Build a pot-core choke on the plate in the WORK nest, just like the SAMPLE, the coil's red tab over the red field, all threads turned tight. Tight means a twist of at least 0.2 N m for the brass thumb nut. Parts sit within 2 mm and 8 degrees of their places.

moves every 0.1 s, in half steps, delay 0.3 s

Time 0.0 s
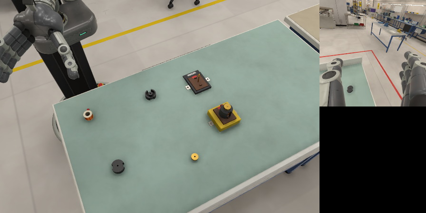C557 R422617354502532405400491495152t500408676i530590678m500590678r470590678e451598513

hold
B495500506
B483500521
B470499537
B464499546
R499498506 B468499540
B481499525
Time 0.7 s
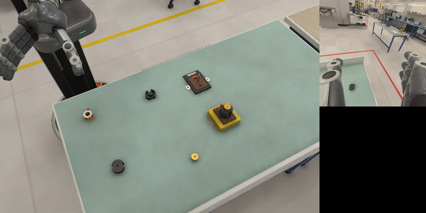C557 R425617359505532405401491491152t500408676i530590678m500590678r470590678e449598518

hold
R502504491
hold
hold
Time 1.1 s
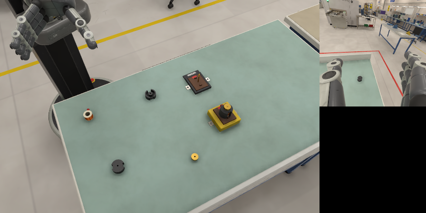C557 R431617376515531406402491481152t500408676i530590678m500590678r470590678e437598538

hold
hold
hold
hold
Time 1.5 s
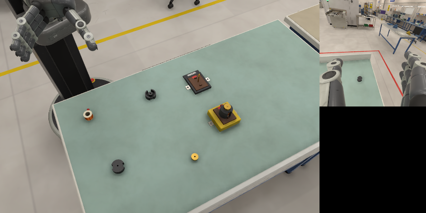C557 R431617375515532406402491482152t500408676i530590678m500590678r470590678e437598537

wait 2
Ri500502499r500502499
Ri500511495r500511495
Ri500517491r500517491
Ri500523487r500523487
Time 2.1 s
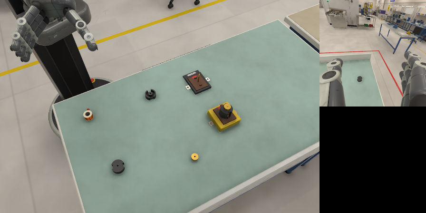C557 R431617375515532406402491482152t500408676i530590678m500590678r470590678e437598537

Ri500521487r500521487
Ri500518487r500518487
Ri500511491r500511491
hold
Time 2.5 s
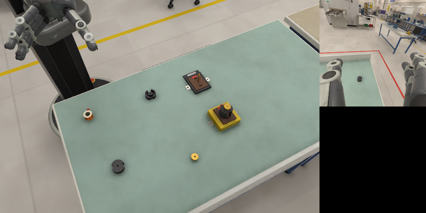C557 R431617375515532406402491482152t500407676i530606670m500590678r470606670e437598537

Ri500504496r500504496
Ri500504496r500504496
R500506498
R499514496504500501500
R498522492506502501500
R496532491509502502500
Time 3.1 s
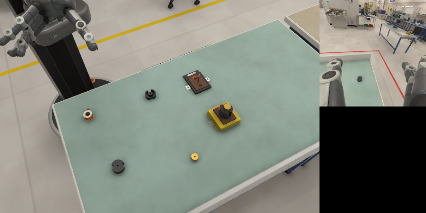C557 R431617375515532406402491482152t500407676i530622660m500590678r470622660e437598537

R496542491511502502500e500486482
R497550488513502501500e499482478
R495560489515504503500e500482473
R495568489517504504500e501482469
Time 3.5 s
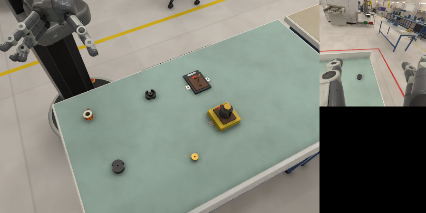C557 R430622374514536408402491482152t500407676i530622660m500590678r470622660e438597535

R496574491519502504500e501478465
R496580493521502504500e500476461
R497584497523502503500e497474460
R498588500525502503500e494474456
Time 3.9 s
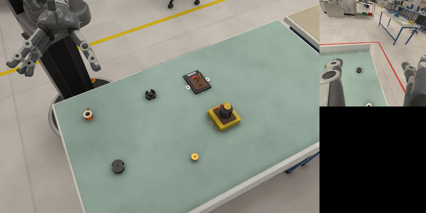C557 R430635371510546412402491484152t500407676i530622660m500590678r470622660e438594529

R499590506525502503500e492472455
R502590510525502503500e490470453
R508592517527502502500e487470450
R511590522527500500500e485470450
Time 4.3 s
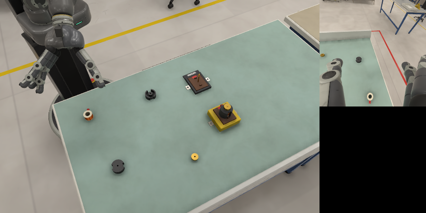C557 R429654371508560421402491484152t500407676i530622660m500590678r470622660e438588520

R516584527526498498500e483470450
R521580532526496498500e479470449
R527574537526496498500e473470451
R531564540524496497500e469468452
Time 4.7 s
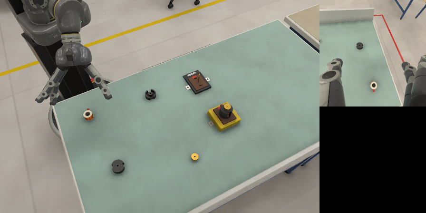C557 R430675374506574433402493483152t500407676i530622660m500590678r470622660e435582510

R536554543523494495500e467468454
R543546548521492493500e463470455
R548536549519492492500e460470458
R553524548518492490500e457470460
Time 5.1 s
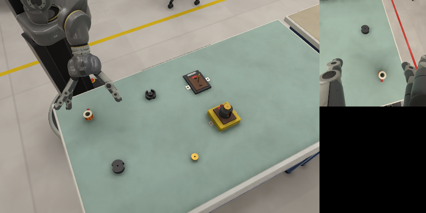C557 R437693384510586450402499479152t500407676i530622660m500590678r470622660e428574497

R555514547516490490500e455472463
R555506545512488491500e454474467
R553500544511484494500e454478469
R545498539507480496500e461482472
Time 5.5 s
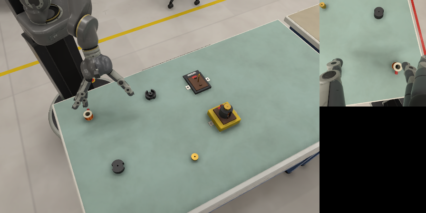C557 R447700393517591462403507475152t500407676i530622660m500590678r470622660e421569490

R536498533504478499500e468486474
R531498530500476502500e472488475
R528498527498474502500e474492477
R529496522498474502500e477494478
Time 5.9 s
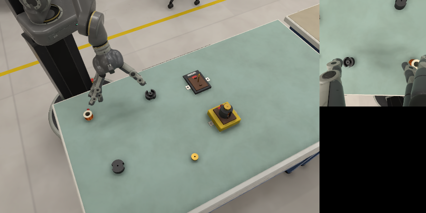C557 R459701403524592471408513464152t500407676i530622660m500590678r470622660e413565484

R529494520497474503500e477494480
R529488518494474501500e478492484
R529486518494476499500e479492486
R528484516494478499500e479494488
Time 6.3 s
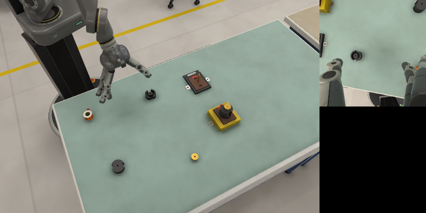C557 R466700409528593475416511447152t500407676i530622660m500590678r470622660e407563480

R528482514494480499500e479494490
R528480514493480497500e480494492
R525480513493482497500e482496494
R523482511493484497500e485496495
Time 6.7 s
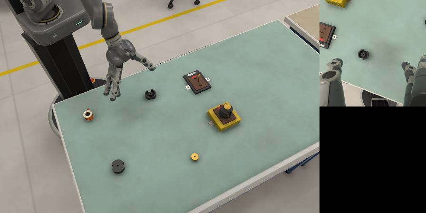C557 R472697413532592475427507432152t500407676i530622660m500590678r470622660e403561477

R523482509493484497500e487496495
R518484508495486497500e487496497
R516484507495488497500e489498498
R514486507496490499500e489498498
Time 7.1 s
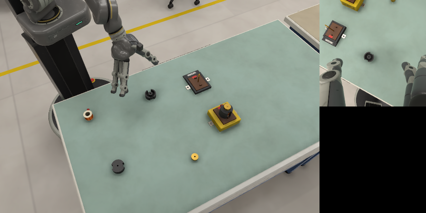C557 R479693416537590475439503421152t500407676i530622660m500590678r470622660e398560475

R511488506496492499500e491498498
R509492504e494498499
R507494503498496498500
hold
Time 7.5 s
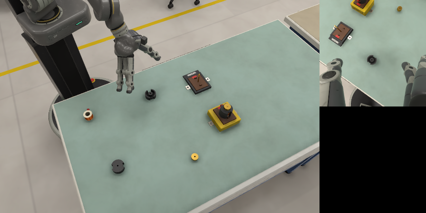C557 R482690417540588475445501416152t500407676i530622660m500590678r470622660e397559475

hold
R500502502t500501500i500503497m500499500r500503497
R502510502t500509500m500491500
R502518500t500512500m500488500
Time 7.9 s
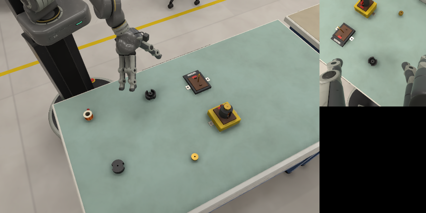C557 R483688418541587475448500415152t500407676i530622660m500590678r470622660e396559475

R502524498t500511499m500489499
R503530497t500509499m500490499
R503538497t500507500m500489500
R505542497t500507500m500488500
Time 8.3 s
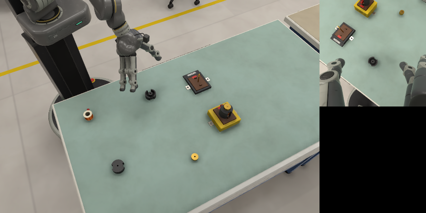C557 R484690418541588475448500415143t500415677i530621660m500582679r470621660e397560474

R503544497t500507500m500488500
R503542497t500507500m500488500
R503538497t500507500m500488500
R503534497t500508499m500488500
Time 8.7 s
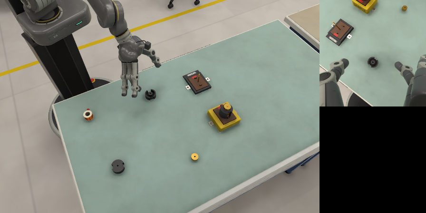C557 R485698417541588475448500415120t500425676i530621660m500568678r470621661e402563470

R502530498t500509499m500488500
R502526500t500509500m500495500
R502522500t500509500m500495500
R502518500t500510500
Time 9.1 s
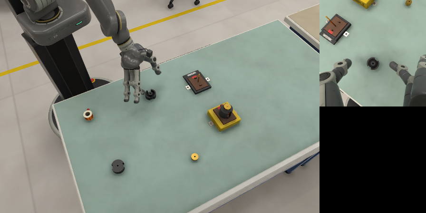C557 R485707417541588475448500415098t500433676i530621660m500554678r470621661e408566465

R500516500t500510500
R500512498t500510500m500499500
R500506498t500504500i500503497m500490499r500503497
R500502500t500502500i500504496m500499500r500504496
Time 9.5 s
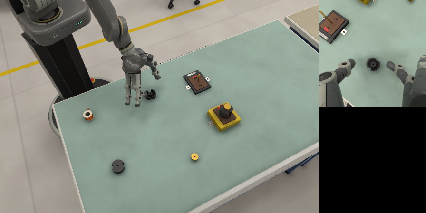C557 R486713416541588475448500415079t500444676i530621660m500546678r470621661e412569461

Rt500506499i500503497m500493499r500503497
Rt500502500i500505496m500505501r500505496
Rt500503500m500500501
R498502498m500498500
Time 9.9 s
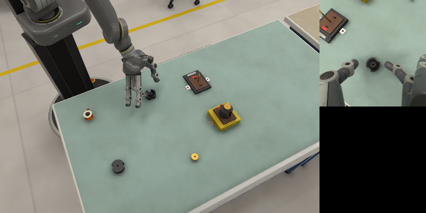C557 R486714416541587475448500415068t500450676i530620661m500541678r470620661e412570461

R495506497t500506500i500501499m500490499r500501499
R497508497t500502500i500502498m500497499r500502498
R500510498t500502500i500503497m500503500r500503497
R500512502
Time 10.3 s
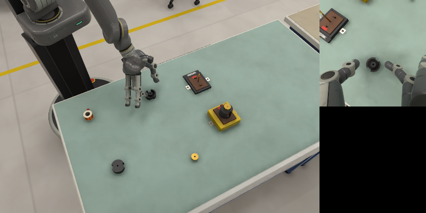C557 R486714416541587475448500415065t500453676i530623659m500542678r470623659e412570461

R500510502
R500510500i500504496r500504496
R500510500
R500512500
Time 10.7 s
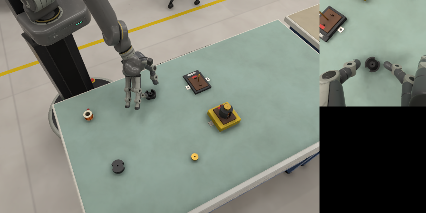C557 R485717416541588475448500415062t500456676i530622660m500541678r470622660e413571459

R500512500i500504496r500504496
R500510500i500503497
R500510500
R498510500
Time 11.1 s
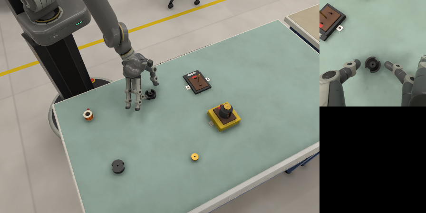C557 R485719416541588475448500415062t500456676i530622660m500541678r470622660e414573458

R498512500
R500512500
R500510498i500503497
R500510498
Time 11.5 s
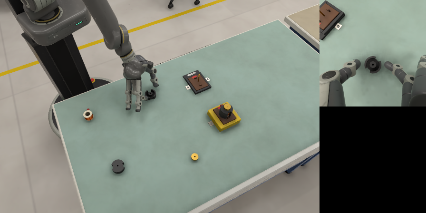C557 R485721416541587475448500415062t500456676i530621660m500541678r470622660e416574456

R500510500
R500510500i500503497
R500510500
R500512500
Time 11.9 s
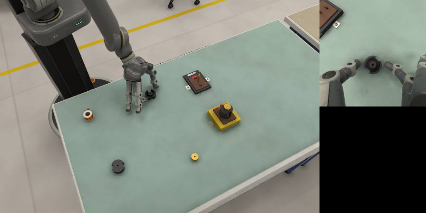C557 R485724416541587475448500415062t500456676i530620661m500541678r470622660e417575455

R500500500i500503497
hold
Ri500503497
Ri500507494
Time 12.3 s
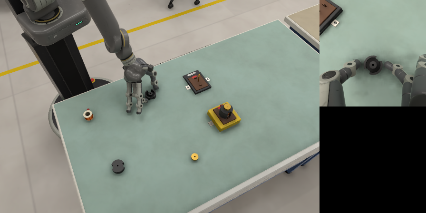C557 R485726416542587475448500415062t500456676i530619662m500542678r470622660e418577454

hold
Ri500508493
Rt500501500i500503497m500499500r500503497
R498498500t500510500m500490500
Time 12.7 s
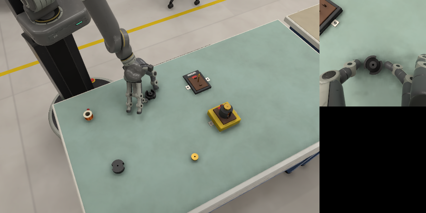C557 R485726416541587475448500415062t500456676i530618663m500542678r470622660e418577454

Rt500512500m500488500
R500498498t500512500m500488500
Rt500502499i500499500m500496499r500503497
Rt500509497i500495505m500484495r500500499
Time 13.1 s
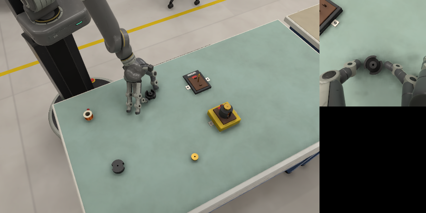C557 R485725416541587475448500415059t500458676i530624657m500540678r470621660e418576454

Rt500518494i500493506m500471489r500497502
Rt500522493i500492506m500466487r500494504
Rt500524493i500490508m500465487r500495504
R500498502i500494504r500497502
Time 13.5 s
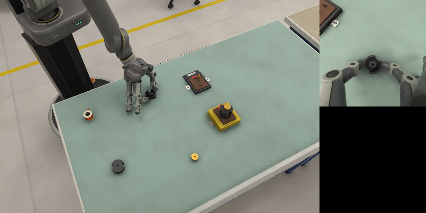C557 R485725416541587475448500415045t500464676i530623658m500533678r470620661e418576454

R511486504i500497502r500498501
R524468507r500497502
R548456514500498500500i500501499r500495503
R571456523500494502500r500494503
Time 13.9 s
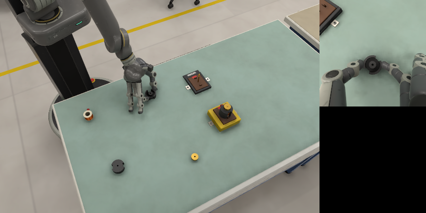C557 R486725416541588475448500415043t500465675i530609670m500532677r470611668e418576455

R588462526500494502500
R592466527500492502500r500496502
R592470527500492500500r500494503
R594470526500492500500
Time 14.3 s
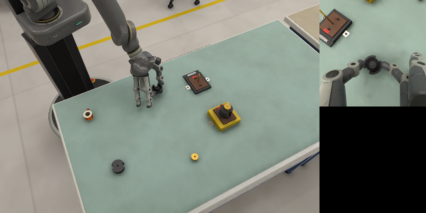C557 R495717419542588476450500413043t500466675i530604673m500532677r470605671e420574463

R594474528500492500500
R594476528500492500500r500496501
R581480525500494500500
R570484519500494500500
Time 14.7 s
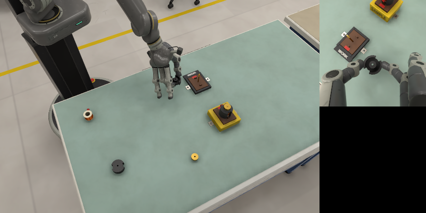C557 R516710425542588479455500411043t500466675i530603674m500532677r470599675e428577472

R552494515
R537502510
R522504507
hold
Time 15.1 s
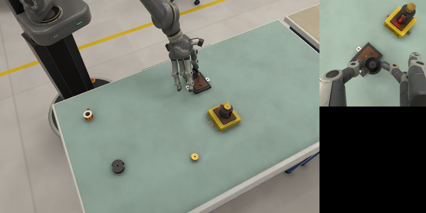C557 R535706431542589481460500408043t500466675i530603674m500532677r470595676e436583477

hold
hold
hold
hold
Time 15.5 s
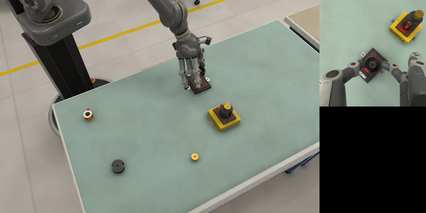C557 R540707432542589481460500408043t500466675i530603674m500532677r470595676e439586478

R500500500500498500500
R500502500
R500506500500498500500
R500508500
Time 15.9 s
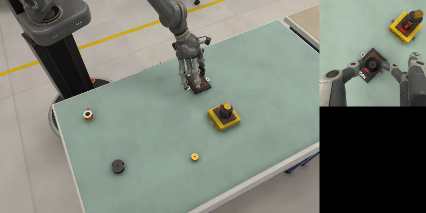C557 R540707432543589481460500408043t500466675i530603674m500532677r470595676e439585478

R500510500
R500510500
R500510500
R500508500
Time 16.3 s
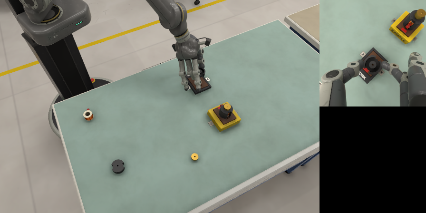C557 R540708432543589482461500408043t500466675i530603674m500532677r470595676e439586477

R500508500
R498510500
R498510500
R500510500
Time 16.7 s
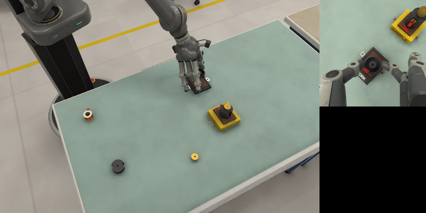C557 R540710432543589482461500408043t500466675i530603674m500532677r470595676e440587477

R500510500
R500510500
R498510500
R498508500
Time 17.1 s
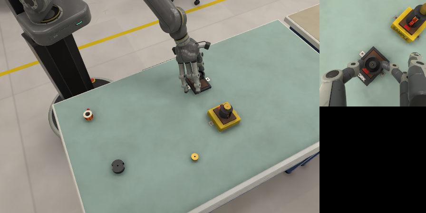C557 R540713432543589482461500408043t500466675i530603674m500532677r470595676e441589476

R500508500
R500510500
R500510498
R498510498
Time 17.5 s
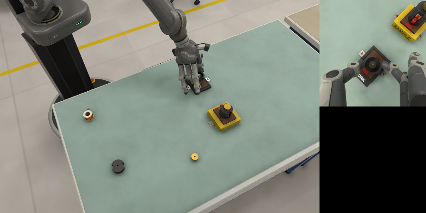C557 R540715432543589482461500408043t500466675i530603674m500532677r470595676e442589476

R498510500
R500510500
R500510500
R500508500
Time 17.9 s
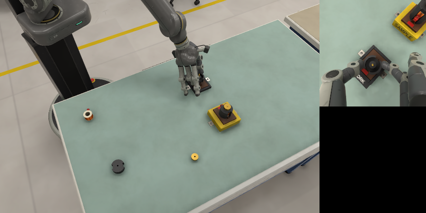C557 R540718432543589482462500408043t500466675i530603674m500532677r470595676e443591475

R500508500
R500508500
R498510500
R498510500
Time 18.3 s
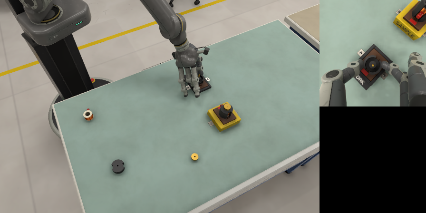C557 R540720432543589482461500408043t500466675i530603674m500532677r470595676e444592475

R500510500
R500508500
hold
R500500500
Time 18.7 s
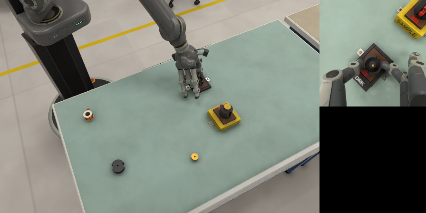C557 R540722432543588482461500408043t500466675i530603674m500532677r470595676e445593474

hold
hold
hold
hold
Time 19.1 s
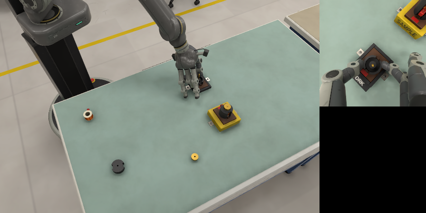C557 R540722432543588482461500408043t500466675i530603674m500532677r470595676e445593474

hold
Rt500513497i500503498m500480495
Rt500501500i500501500m500498500
Rt500499500m500501500
Rt500497500m500502500
Rt500496500m500503500
Rt500494500i500505497m500505500r500507497
Rt500494500i500513491m500505500r500518490
